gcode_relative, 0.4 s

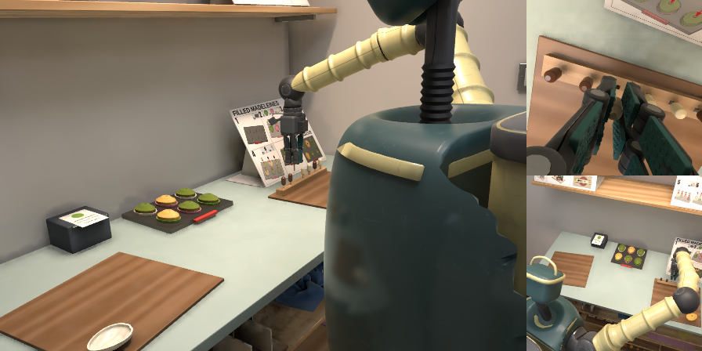R 816 -414 112, 0 0 -100, 29 -96 0, 10. Base. Camera -312 592 514, 76 -59 -29, -62 -78 -5

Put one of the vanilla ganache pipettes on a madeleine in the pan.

G91 G1 X26.5 Y87.7 Z25.4 A0.2 B-0.1 C-0.5 S8.2
